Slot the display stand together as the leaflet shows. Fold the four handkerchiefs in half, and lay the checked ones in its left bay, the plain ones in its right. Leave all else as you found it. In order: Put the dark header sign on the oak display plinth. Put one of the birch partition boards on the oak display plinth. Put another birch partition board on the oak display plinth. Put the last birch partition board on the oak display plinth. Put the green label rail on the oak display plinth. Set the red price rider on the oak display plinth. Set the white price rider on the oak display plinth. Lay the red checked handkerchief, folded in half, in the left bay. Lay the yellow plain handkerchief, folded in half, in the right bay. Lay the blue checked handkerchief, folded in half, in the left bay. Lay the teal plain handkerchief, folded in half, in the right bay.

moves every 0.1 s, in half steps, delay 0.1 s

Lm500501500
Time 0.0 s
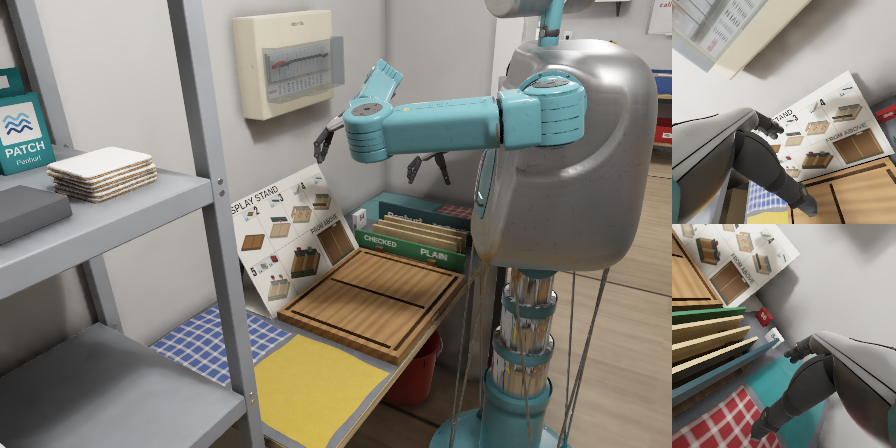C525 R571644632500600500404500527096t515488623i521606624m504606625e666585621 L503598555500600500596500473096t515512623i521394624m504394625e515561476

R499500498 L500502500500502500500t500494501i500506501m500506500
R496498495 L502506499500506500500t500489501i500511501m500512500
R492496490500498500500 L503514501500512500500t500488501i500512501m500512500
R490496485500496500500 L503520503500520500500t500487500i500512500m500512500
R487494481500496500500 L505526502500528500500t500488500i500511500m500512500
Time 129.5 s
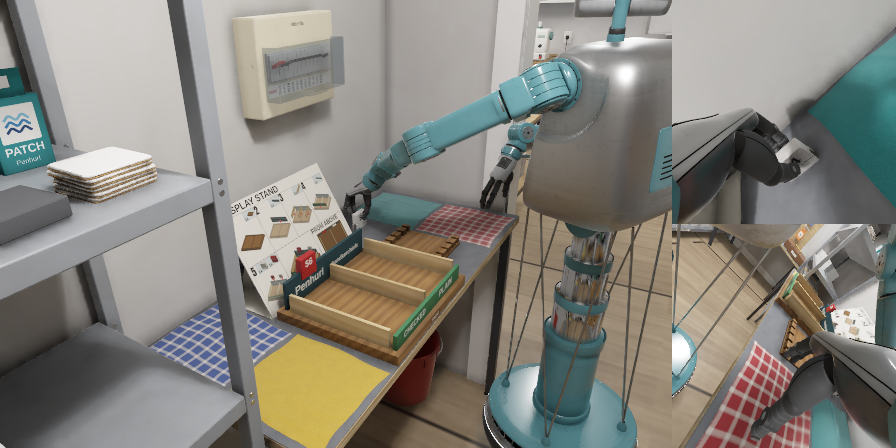C525 R624660624490599510429500430096t515488623i521606624m504606625e713618648 L515676642500600500583500444017t515471625i521439626m504439626e554594567

Lt501492498i500504498m500501499
Lt501485496i500505497m500501498
Lt501483495i499509497m500504498
Lt501485496
hold
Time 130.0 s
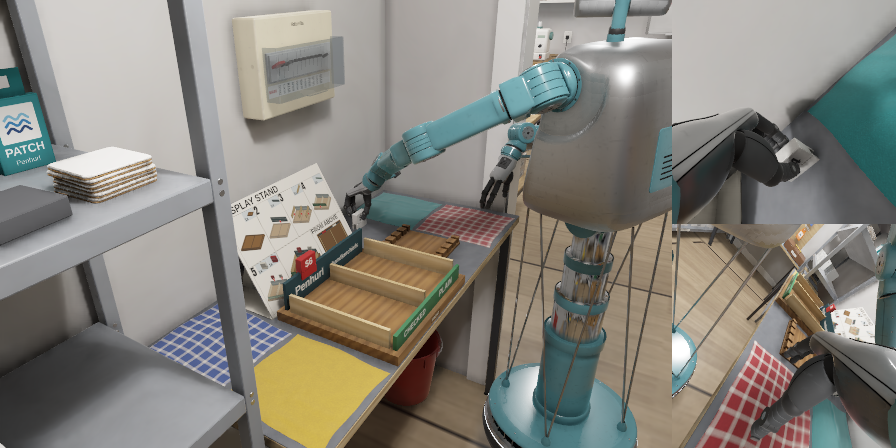C525 R624660624490599510429500430096t515488623i521606624m504606625e713618648 L515676642500600500583500444014t515469624i521440625m504439625e554594567

hold
hold
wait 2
L501500502
hold
hold
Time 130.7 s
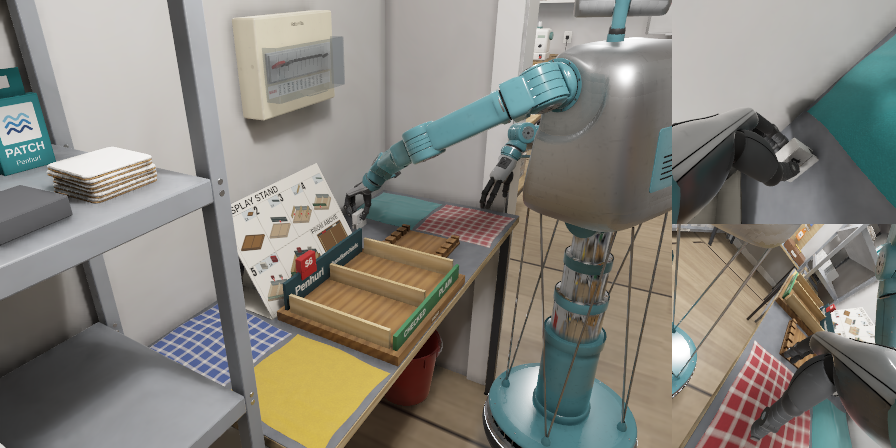C525 R624660624490599510429500430096t515488623i521606624m504606625e713618648 L515676643500600500583500444014t515469624i520440625m504439625e554594567

hold
L500494500
L500486500
L500474500
L502462499
L502448495
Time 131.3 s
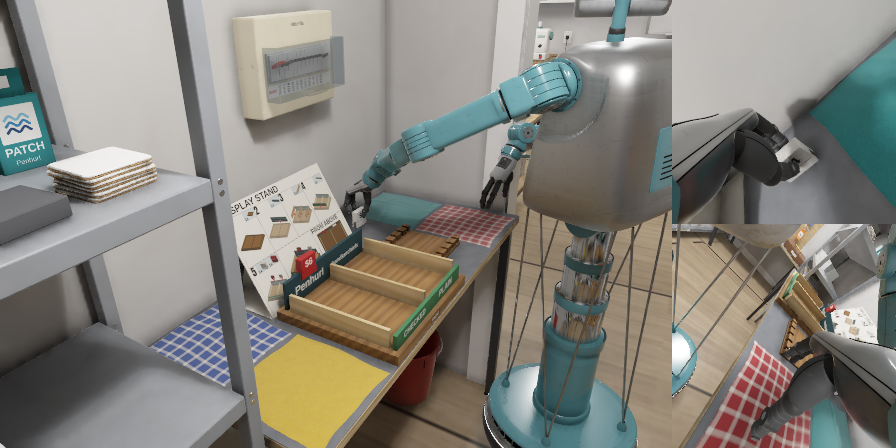C525 R623660624490599510429500430096t515488623i521606624m504606625e713618648 L515673643500600500583500444014t515469624i520440626m504439625e552592565

L503440486
L507440467
L510444452
L511454438
L510462430
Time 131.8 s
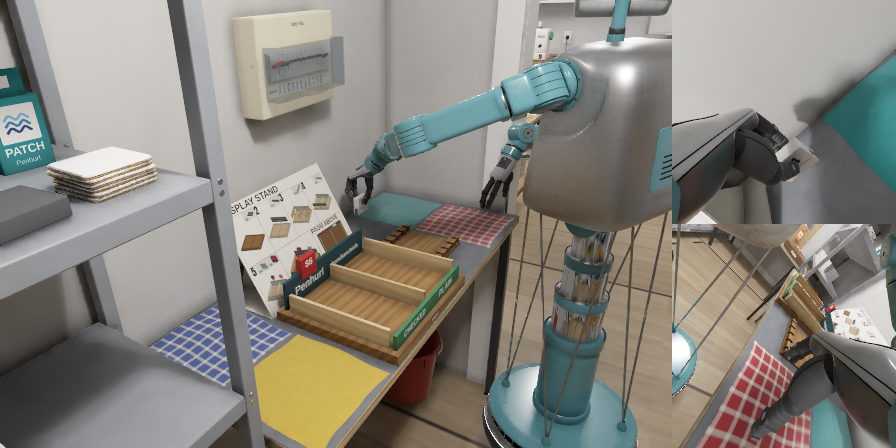C525 R623660624490599510429500430096t515488623i521606624m504606625e713618648 L517657635499600501583501444014t515469624i520440626m504439625e545584550

L511466426
L511468426
L509470426
L505470428
L500472425
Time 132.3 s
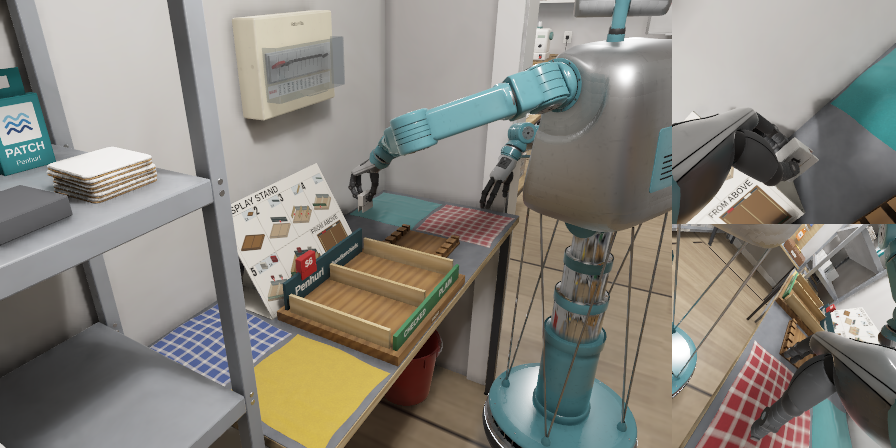C525 R624660624490599510429500430096t515488623i521606624m504606625e713618648 L519648615499600501583501444014t515469624i520440626m504439625e543575529

L493476424
L487482424
L478488425
L470492426
L466494427
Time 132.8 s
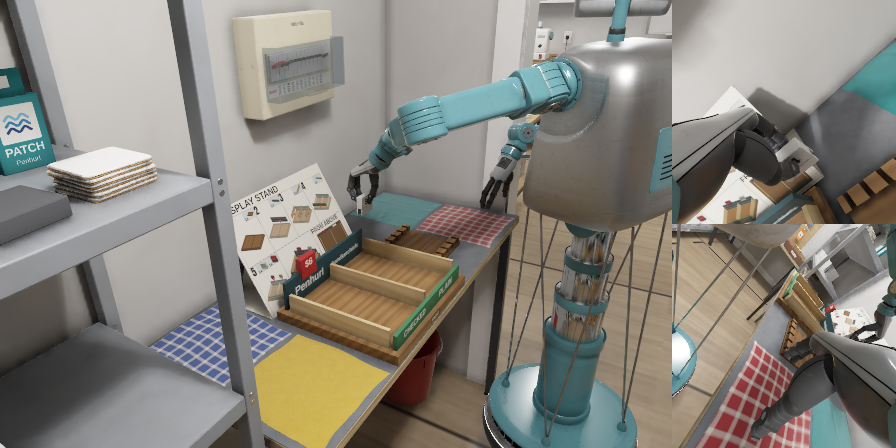C525 R624660624490599510429500430096t515488623i521606624m504606625e713618648 L516643594500600500583501444014t515469624i520440626m504439625e546564512

L465496428
L463498429
L464498432
L466500438
L470512449
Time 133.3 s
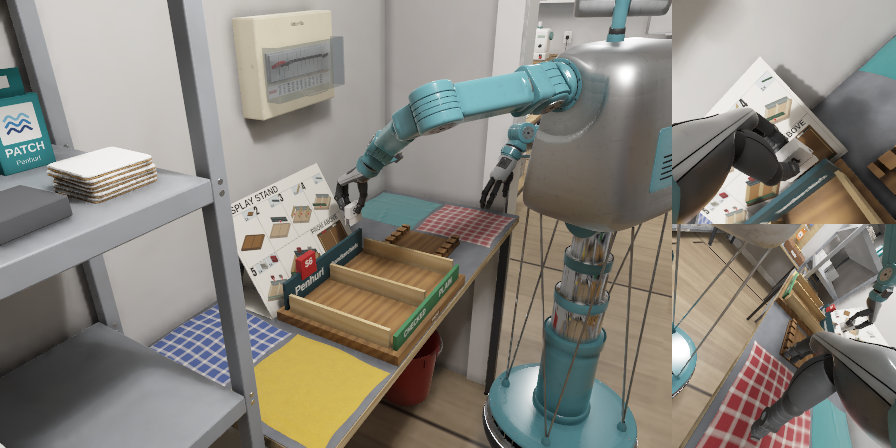C525 R624660624490599510429500430096t515488623i521606624m504606625e713618648 L506642575500600500583500444014t515469624i520440626m504439625e550556503

L475522462
L480526475
L486524486
L491518493
L496512495
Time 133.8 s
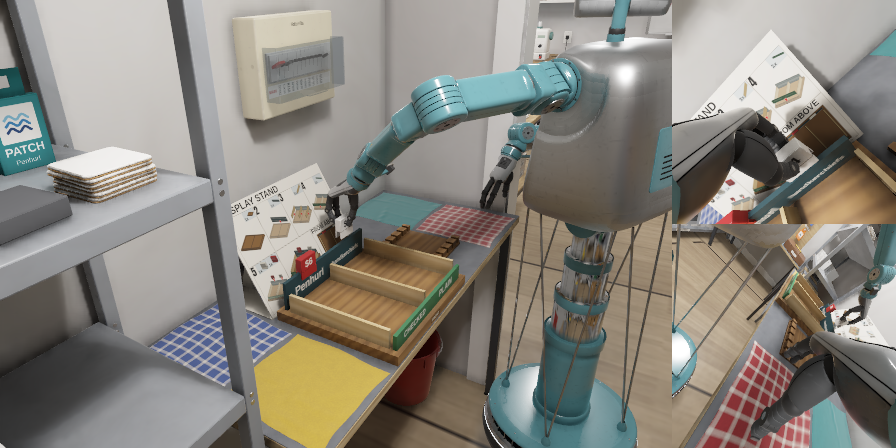C525 R623660624490599510429500430096t515488623i521606624m504606625e713618648 L501648568500600500583500444014t515469624i520440626m504439625e550557503

L499506498
hold
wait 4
L500502500
L502504499
L502504499
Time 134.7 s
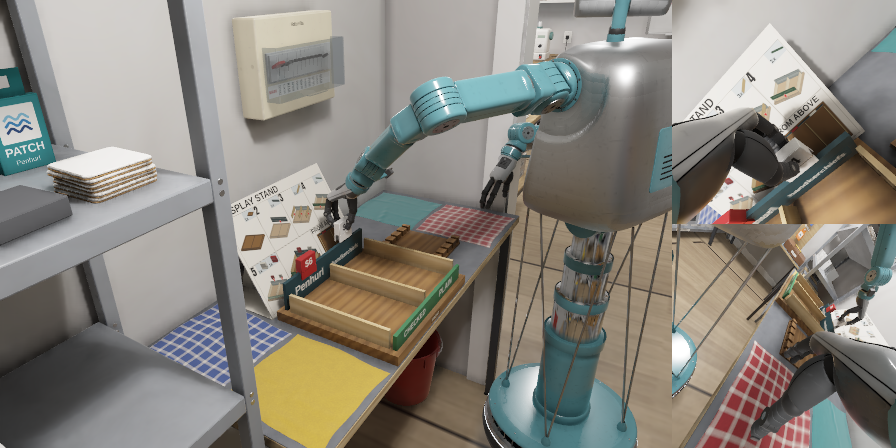C525 R624660624490599510429500430096t515488623i521606624m504606625e713618648 L500649567500600500583500444014t515469624i520440626m504439625e550557504

L500506500
L500506500
L500506500
L499506498
L499508498
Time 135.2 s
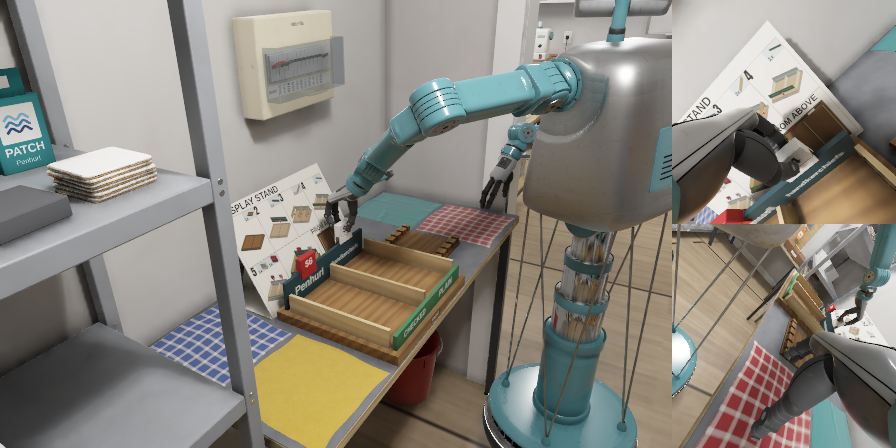C525 R624660624490599510429500430096t515488623i521606624m504606625e713618648 L500651567500600500583500444014t515469624i520440626m504439625e550558504

L500508500
L501506502
L500506500
L500506500
L500506500
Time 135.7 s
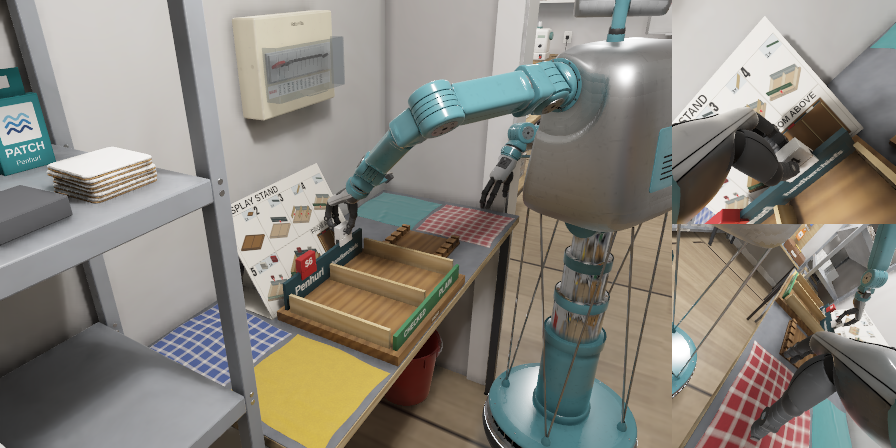C525 R624660624490599510429500430096t515488623i521606624m504606625e713618648 L500653567500600500583500444014t515469624i520440626m504439625e549559505

L500506500
L500506500
L500506500
L500508500
L500508500
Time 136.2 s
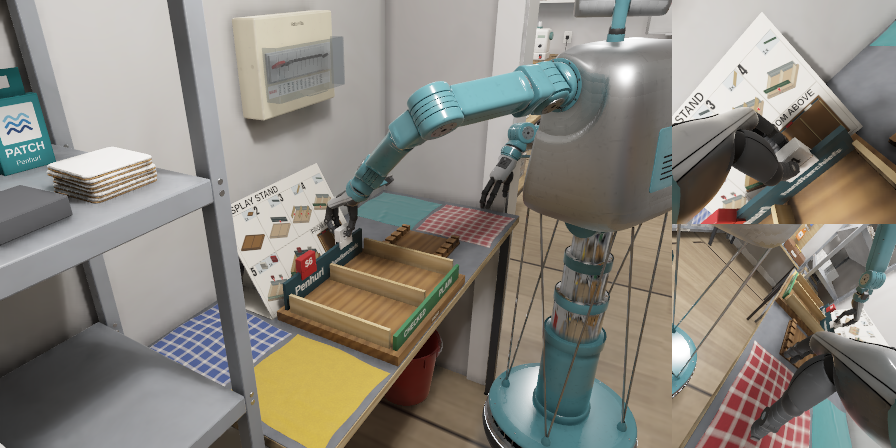C525 R624660624490599510429500430096t515488623i521606624m504606625e713618648 L500655567500600500583500444014t515469624i520440626m504439625e549560505

L500506500
L500506500
L502508499
hold
L500500500
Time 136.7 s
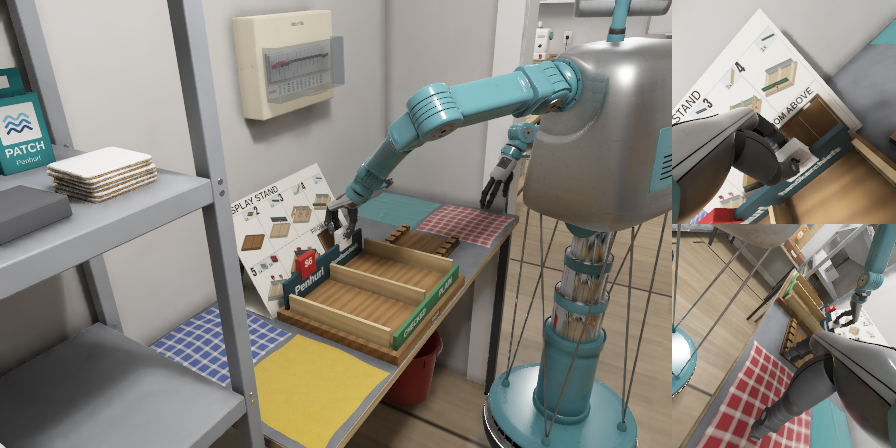C525 R624660624490599510429500430096t515488623i521606624m504606625e713618648 L500656567500600500583501444014t515469624i520440625m504439625e549561506

hold
hold
hold
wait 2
Lt500491497i500507497m500503499
Lt500497500i500502500m500501500
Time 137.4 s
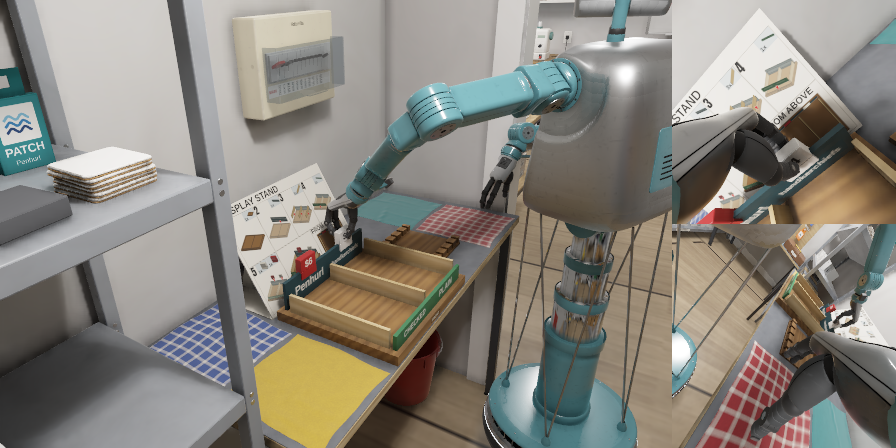C525 R624660624490599510429500430096t515488623i521606624m504606625e713618648 L500656567500600500583500444014t515469624i520440625m504439625e549561506

Lt500501500i500499500m500499500
Lt500501500i500498500m500498500
Lt500501500i500498500m500498500
Lt500502500i500497500m500497500
Lt500506500i500493500m500494500
Lt500511500i500488500m500489500
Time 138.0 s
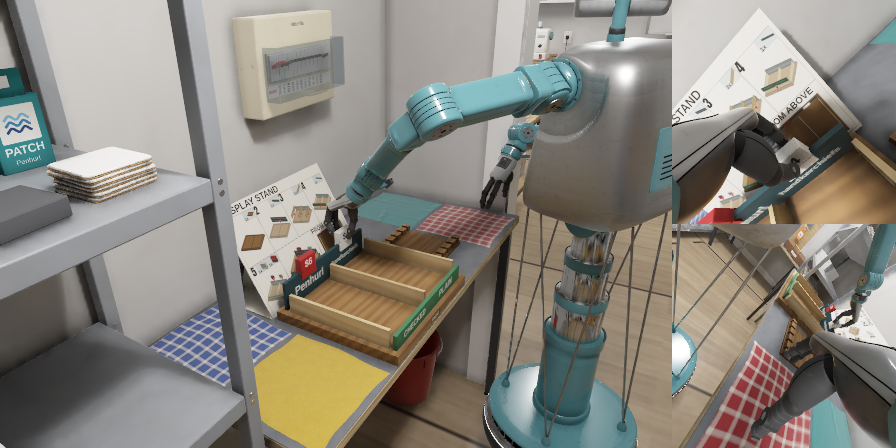C525 R624660624490599510429500430096t515488623i521606624m504606625e713618648 L500656567500600500583500444021t515472624i521436626m504436625e549561506

Li500489500m500489500
hold
hold
hold
hold
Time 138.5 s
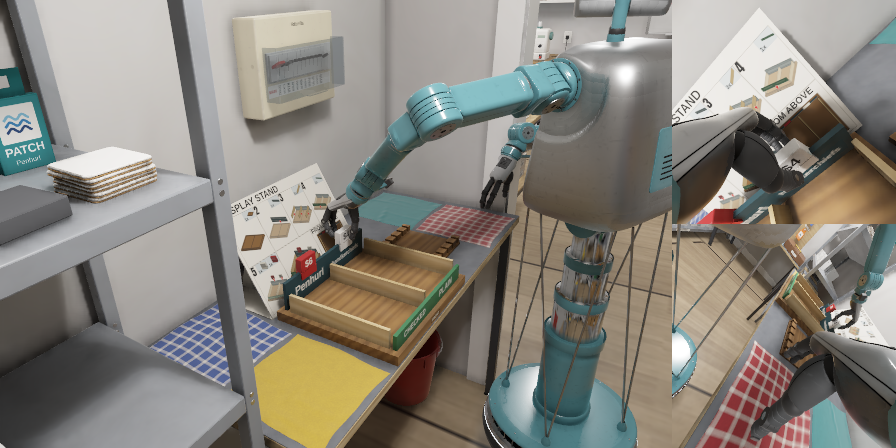C525 R624660624490599510429500430096t515488623i521606624m504606625e713618648 L500656567500600500583500444043t514482624i521424626m504424625e549561506

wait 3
Rt500503501i500497501m500497500 L502494499
R500502500t500508501i500492501m500491500 L502484499
R500504500t500512501i500489501m500488500 L500470500
R500506500t500512500i500488500m500488500 L501458502
R500508500499498498500t500511500i500489500m500488500 L508450510500504500500
R498512501t500512500i500489500m500488500 L518450519500508500500
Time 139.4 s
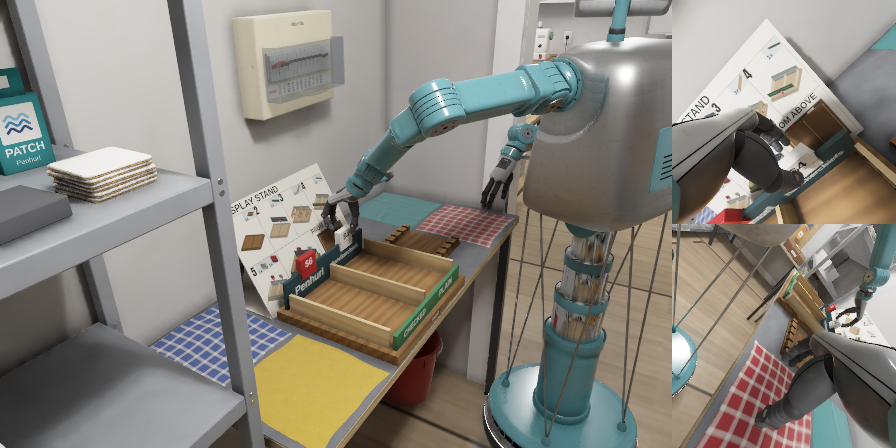C525 R624661624491599510429500430076t515501624i521592626m504593625e713618648 L501649567500600500583500444043t514482624i521424626m504424625e550556503

R499512503497498499500t500514500i500489500m500488500 L537470537500518500500
R499512503497498499500t500507500i500494500m500493500 L553492555500528500500
R499514503t500507500i500496500m500498500 L563506566499534498500
R499514503499498498500t500499500m500498500 L566508569499534498500
R500512500t500503500i500496500m500496500 L568508569500534500500
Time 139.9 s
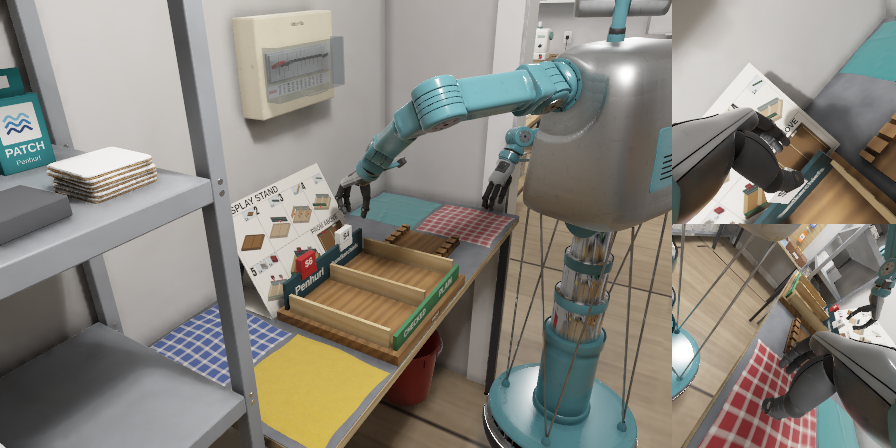C525 R623664625492599508430500429050t515515624i521580626m504581625e712618648 L513644580500600500568500427043t514482624i521424626m504424625e549558505

R500512500499498498500t500507499i500494499m500496499 L566506569500532500500
R500514500497498499500t501520497i500487498m500493499 L566506567500532500500
R499514503497498499500t500501500i500499500m500499500 L566504567502534499500
R499514503 L568506569501534497500
R498512501500498500500i500506501 L566506569499534498500
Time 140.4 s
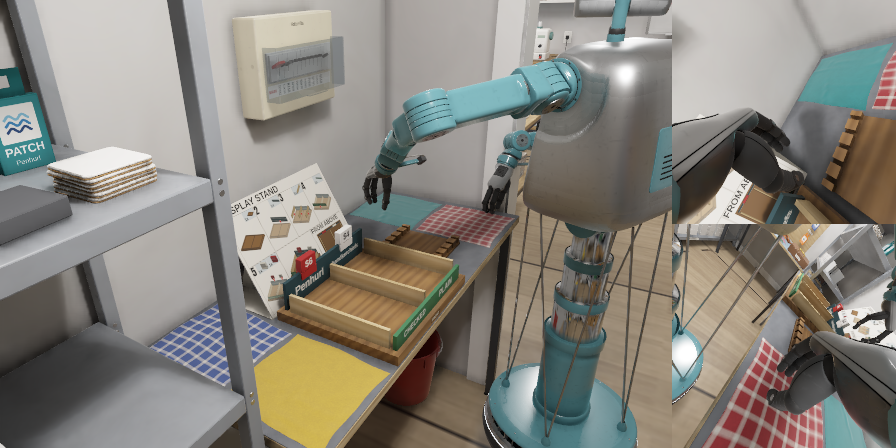C525 R623668625493600506431500427034t516524624i521572625m504575625e712618647 L531646599500600500542500409043t514482624i521424626m504424625e546566513

R500514500499498498500 L566506567500534500500
R501514502t500498500 L563508566500534500500
R501514502 L560510563500532500500e491530550
R500514500 L558512559500532500500e492526554
R500512500 L558516559500534500500
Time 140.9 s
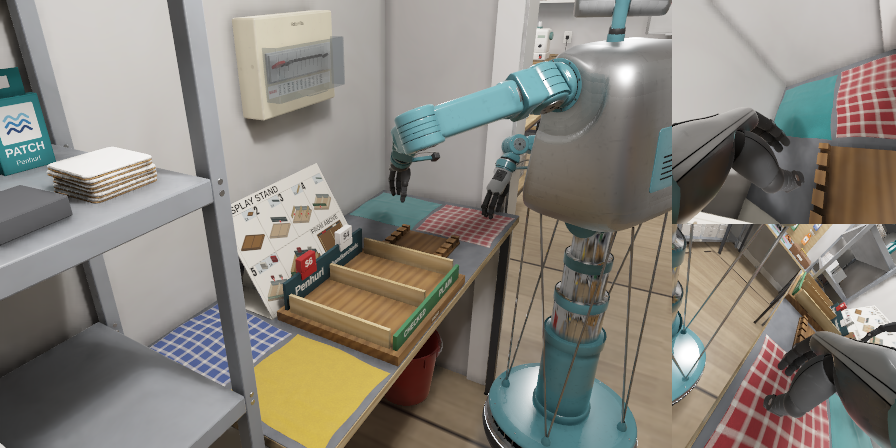C525 R623672625494600506432500427043t515518624i521576625m504576625e711619646 L548648616500600500513500401043t514482624i521424626m504424625e544575526

R500512500 L559522561500534500500
R500514500 L560526563502534499500
R500514500 L560528563502534499500
R500514500 L559530561500534500500
R500514500 L558534557500534500500
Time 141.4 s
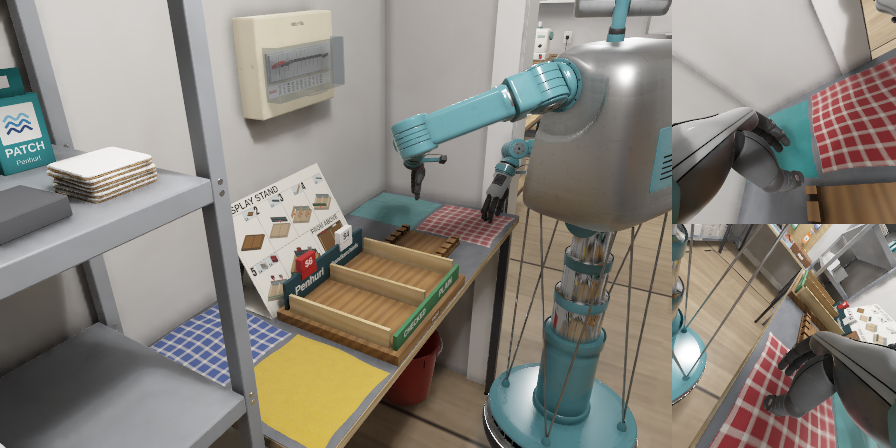C525 R623675625494600506432500427044t515518624i521576625m504576625e711620645 L565654633500600500480500402043t514482624i521424626m504424625e545585545

R500512500 L553534557500534500500
R500512500 L551534556500534500500
R500514500 L549534552502534499500
R500514500 L545536547502532499500
R500512500 L535542538500526500500e532522558
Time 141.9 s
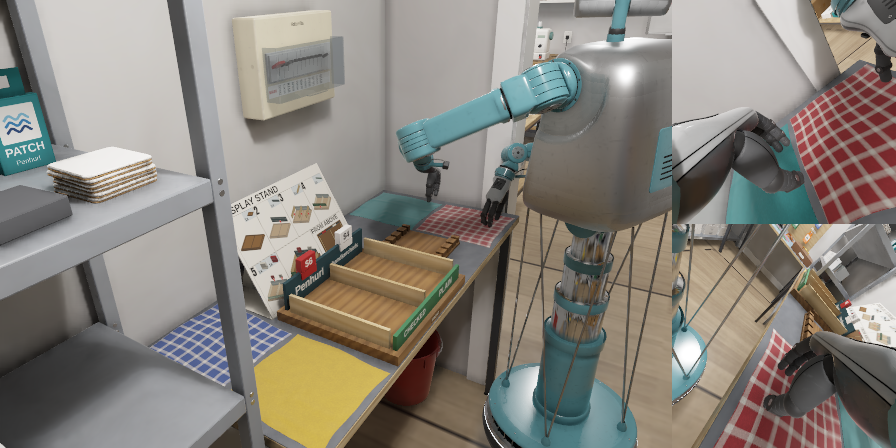C525 R623679625494600506432500427044t515518624i521576625m504576625e710620644 L579664648500600500451500413043t514482624i521424626m504424625e552592564

R500512500 L528546530500518500500e533522549
R500510500 L518552519501510502500
R500508500 L510556509
R500508500 L503550501
R500506500 L500538500
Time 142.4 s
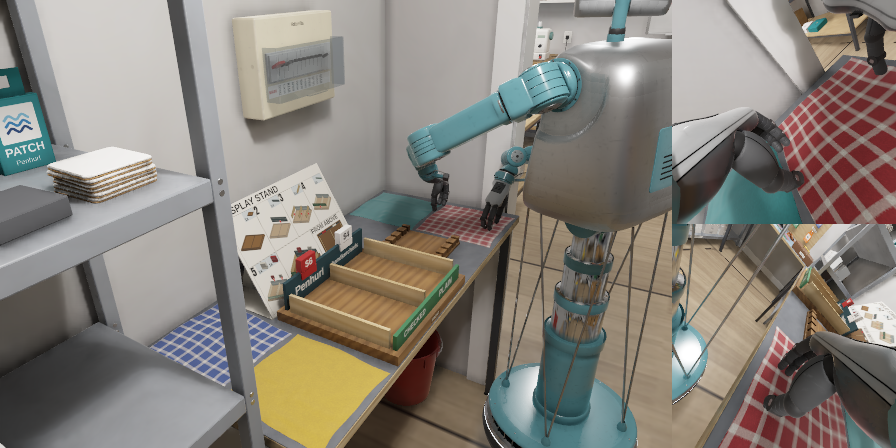C525 R623682625494600506432500427044t515518624i521576625m504576625e710621643 L584677654500600499441499420043t514482624i521424626m504424625e561599572

R500504500 L500526500
L500516500
hold
hold
L498500501
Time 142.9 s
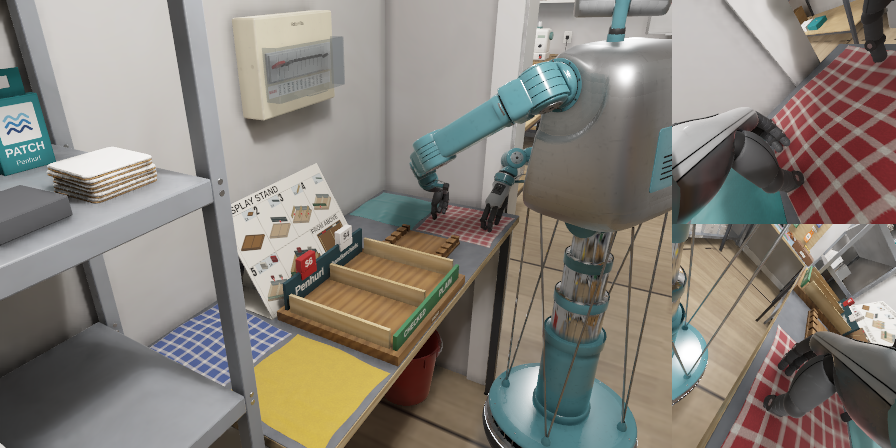C525 R623682625494600506432500427044t515518624i521576625m504576625e710621643 L584682654500600500441500419043t514482624i521424626m504424625e563601573

hold
hold
hold
R500502500 L500502500
R500504500 L500504500
R500506500 L500506500
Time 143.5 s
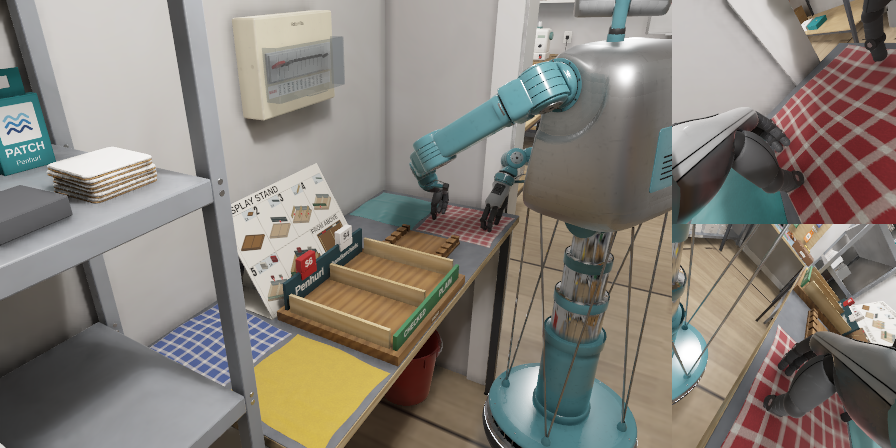C525 R623683625494600506432500427044t515518624i521576625m504576625e710621643 L584683654500600500441499419043t514482624i521424626m504424625e563602573

R500506500 L500506500
L500506500
Li501499500
R498504501 L499506498
hold
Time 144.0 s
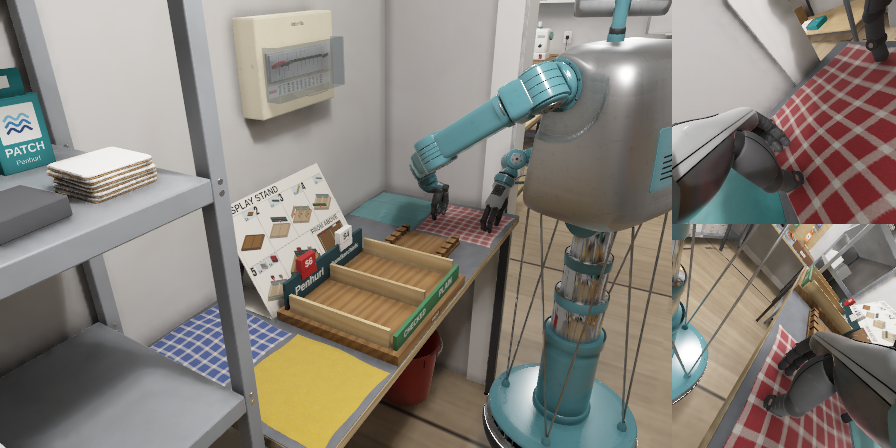C525 R623683625494600506432500427043t515518624i521575625m504576625e710621643 L584683654500600500441500419043t515482624i521425625m504424625e563602573

hold
R501504502500500500500 Lt501501500i500498500
hold
Lm501500500
Rt500503500i500498500m500497500 Lt500497500i500502500m500502500
Rt500505500i500496500m500495500 Lt500495500i500504500m500505500
hold
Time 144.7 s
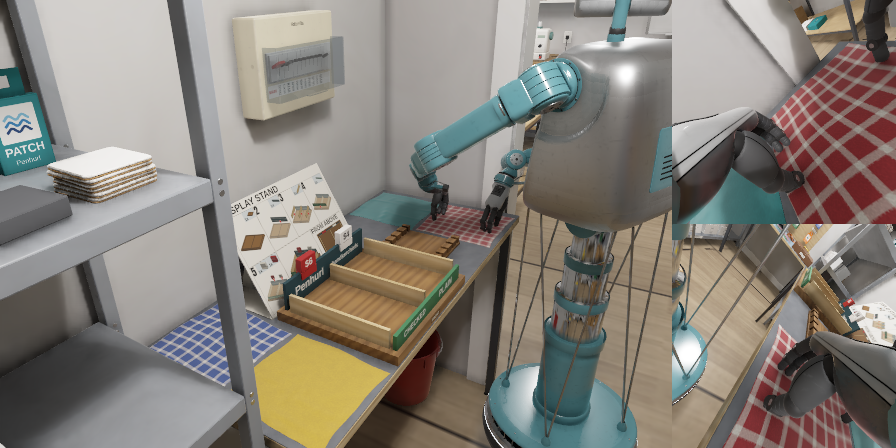C525 R623683625493600505432499427041t515519624i521575625m504575625e710621643 L584683654500600500441500419042t515482624i521425625m504425625e563602573

Rt500504500i500495500m500495500 L499508498t500495500i500504500m500505500
Rt500504500i500495500m500495500 Lt500496500i500505500m500505500
Ri500495500m500495500 Lt500495500m500505500
Rt500504500i500495500m500495500 Lt500495500i500505500m500505500
Rt500504500i500494500m500495500 L499506496t500495500i500506500m500505500
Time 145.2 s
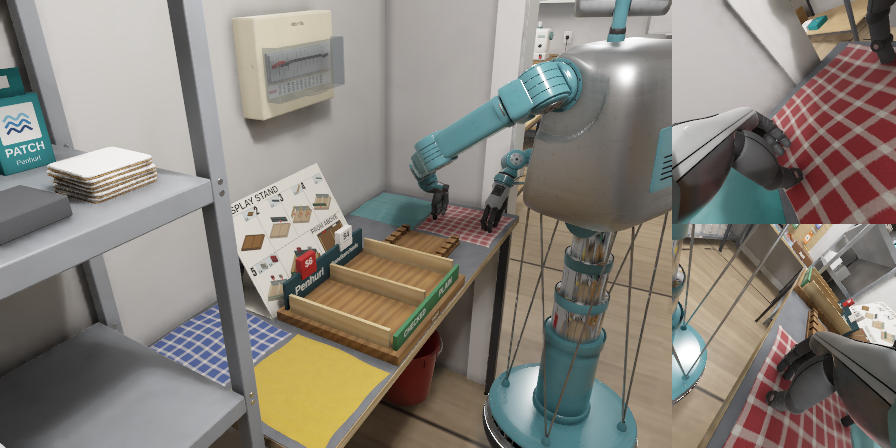C525 R623683625493600505432499427029t515525624i521571626m504567625e710621643 L584683654500600500441500419031t515477625i521428626m504433625e564602573

Rt500504500i500494500m500495500 Lt500494500m500505500
Rt500504500i500493500m500495500 Lt500494500i500506500m500505500
Rt500504500i500493499m500495500 L499508496t500495500i500507500m500505500
Rt500504500i500492499m500495500 Lt500495499i500507499m500505500
Rt500504500i500493499m500495500 Lt500495500i500503499m500505500
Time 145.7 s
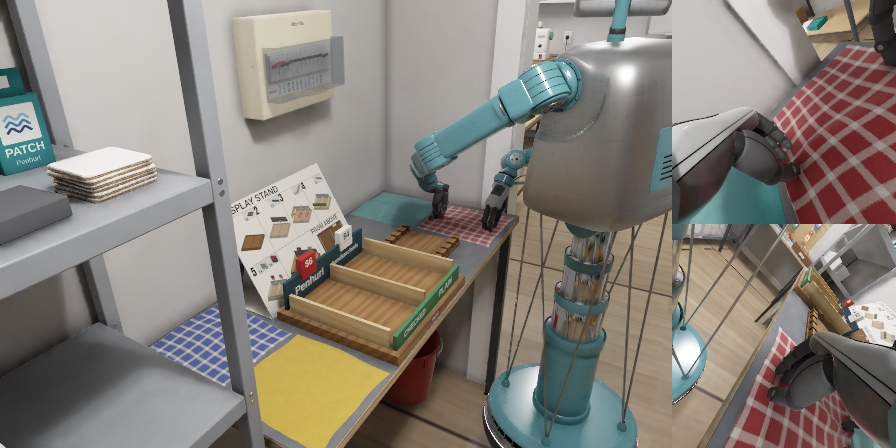C525 R623683625493600505432499427016t515531624i521564626m504559625e710621643 L585683654500600501441501419018t515469625i521433626m504440625e564602573

R501506502t500504500m500495500 Lt500495500m500505500
Rt500504500i500495500m500495500 Lm500505500
Rt500504500i500495500m500495500 Lt500495500m500505500
Rt500505500i500495500m500495500 Lt500495500m500505500
Rt499505500i500493500m500495500 L499506498t500494500m500506500
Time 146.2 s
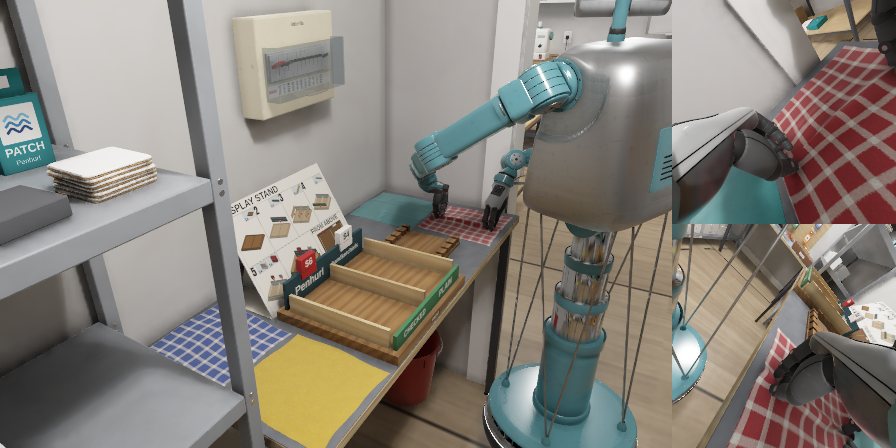C525 R622683625493600505432499427004t516536624i521558626m504552625e709621643 L584683654500600500441500419008t515464625i521435625m504448626e563602573

Rt499505500i500493499m500496500 Lt500493499m500505500
R504506505t500505500i500492499 Lt500492499
Rt500506500i500492498 Lt500492499m500501499
Lt500492497i500503499m500503498
Rt500506499i499495498 L499506498t501481492i499511497m501508496
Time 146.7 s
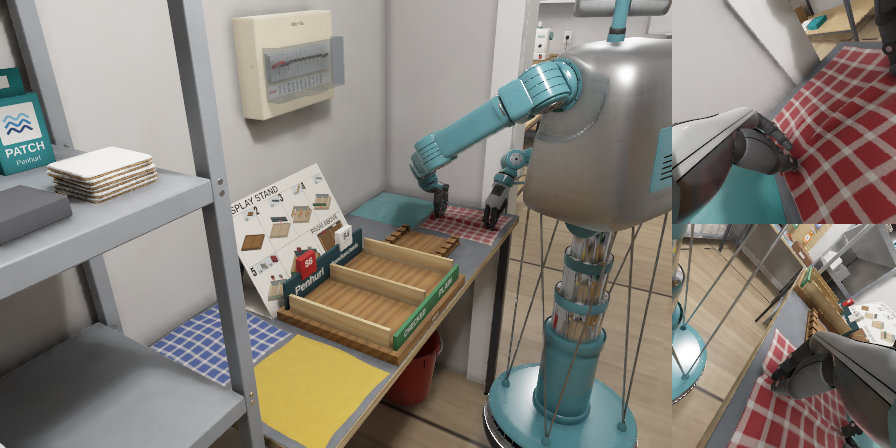C525 R623683625493600506432499427000t515541625i522552626m504548626e709621643 L584683654500600500441500419002t515460626i521435625m504451626e563602573

Rt501513495i498490496m500495497 Lt503472486i499517494m501512494
Rt503524489i497483493m501491495 Lt503471485i499516494m501513493
Rt505532484i498480490m501489493 Lt502476487m500511494
Ri497482491 Lt501481490m499504498
Rt505530485 L500504500
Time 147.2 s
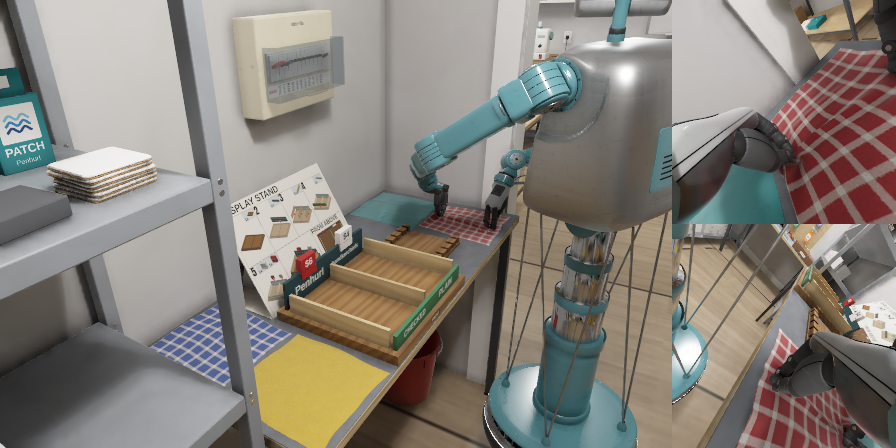C525 R623684625494600506432500427000t514544624i522546624m505547625e710621643 L584684654500600500441500419000t516448621i521441624m505460621e564602573

R500504500
R500506500 L500506500
Lt501481489
hold
R500504500
hold
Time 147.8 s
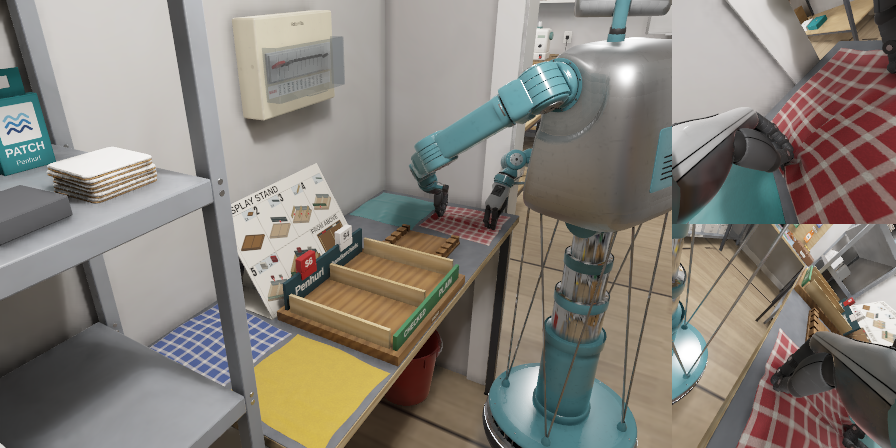C525 R623684625494600506432500427000t513544624i521547624m505547625e710621643 L584684654500600500441500419000t517448621i521441624m505461621e564602573

hold
hold
R500506500
hold
hold
R500504500
hold
hold
hold
R500506500
hold
hold
R500504500
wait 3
R500506500
hold
hold
R500502500 L502500499
R500498500 L502494499
R500494500 L500490500
R500490500 L497486499
R500490500 L500486500
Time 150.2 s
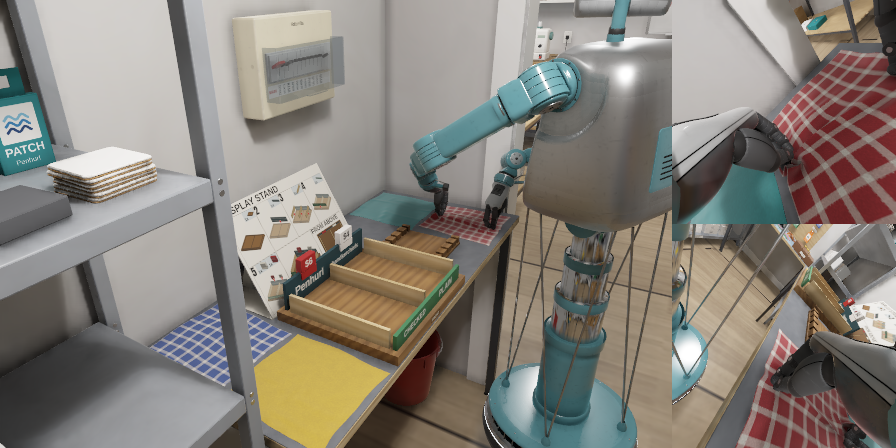C525 R623682625494600506432500427000t513544624i521547624m505547625e710621643 L584682654500600500441500419000t517448621i521440624m505461621e562601573

R500490500 L500488500
R500492500 L501488502
R500492500 L500488500
Rt502499500i500503501m499503500 L500492500
Ri500504501m499504500
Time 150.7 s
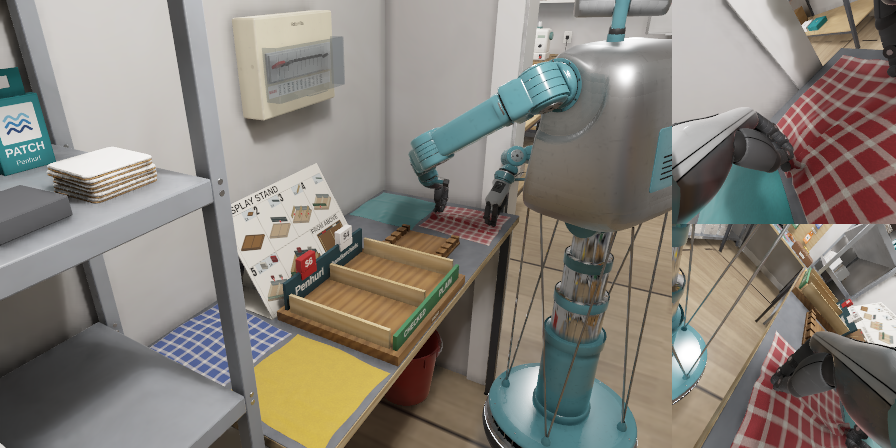C525 R623680625494600506432500427000t513544624i521548625m504548625e710620644 L584679654500600500441499419000t517448621i521440624m505461621e561600572

Rt501499500i500503501
Rt501504498i500498499m499500500
Rt501502499i500498499m499500500 Lm499498499
R500500500t501502499m500499500
Rt501503499 Lt501485492i500512496m499497500
Lt501494496i500507498m499496502
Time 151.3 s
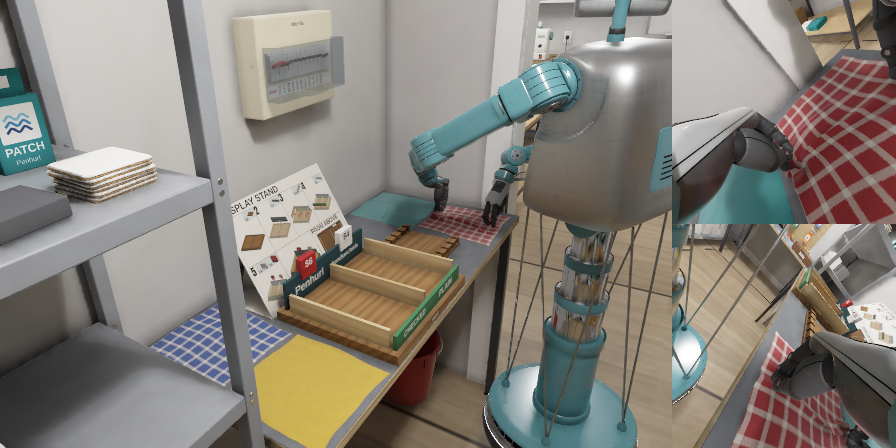C525 R623680625494600506432500427000t513543624i522551625m503550625e710620644 L584679654500600500441499419000t516447620i521440624m505459620e561600572

Lt500502500i500502500m499494504
Lt499509502i500497501m500492504
Lm500494503
hold
hold
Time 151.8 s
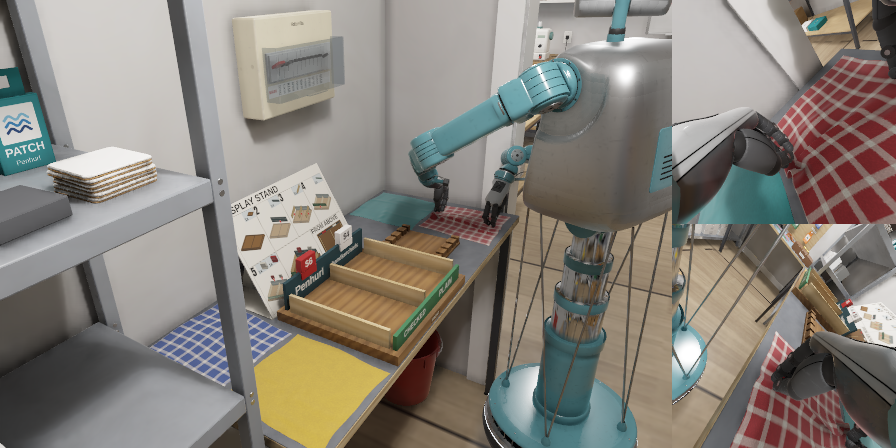C525 R623680625494600506432500427000t514543624i522551625m503550625e710620644 L584679654500600500441499419000t517452621i522437625m504453623e561600572

Rm501499499 Lt498509503m500496502
Lt498507503i500504500
hold
Rt501501499i501500500m500501500 Lt498512501i500502500m500492501
Rt500491501i501510502m500509501 Lt499515500i500494500m500488500
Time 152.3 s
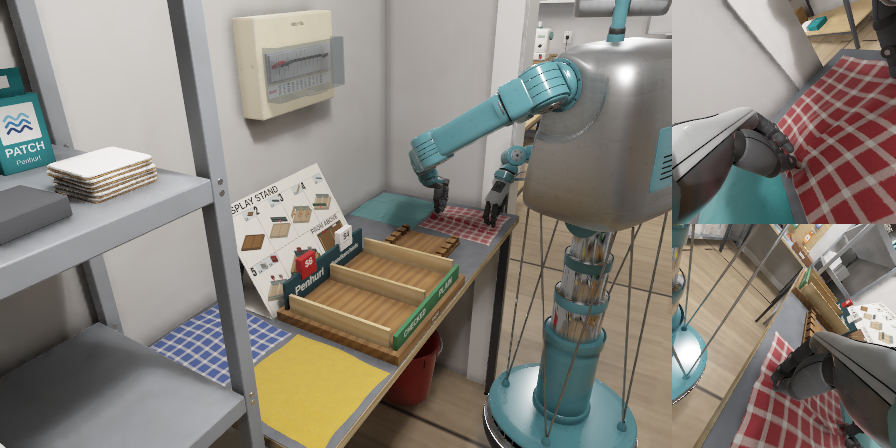C525 R623680625494600506432500427000t514543624i522551626m504550625e710620644 L584679654500600500441500419002t515461624i522440626m504448625e561600572

R501500502500502500500t500478501i502523502m500519501 L500500500501498497500t500516500i500491500m500484500
R503500501497504499500t500472501i501527500m500522501 L501500497t500510500m500487500
R503500501497506499500i499520499m500521500 L503500497502498499500
R503500503497506499500t501488499i498510498 L503500497502498499500t501501500
R503500503497506499500t501496499i498503499m500506499 L503500497502496499500
